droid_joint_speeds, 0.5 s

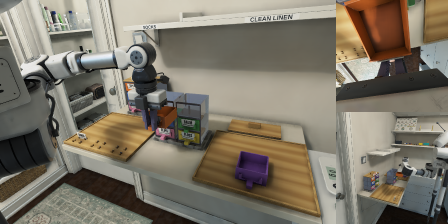R joints -54 100 74 134 72 94 98, 557 -86 152, 0 0 -100, 0 -100 0, 15. Torso joints 657. Base. Camera 89 -408 456, 80 43 -42, 45 -89 -8

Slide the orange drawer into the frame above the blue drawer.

[-0.11, -0.03, -0.01, 0.00, 0.01, 0.03, 0.11, 1.00, 0.000, 0.000, 0.000, 0.000]
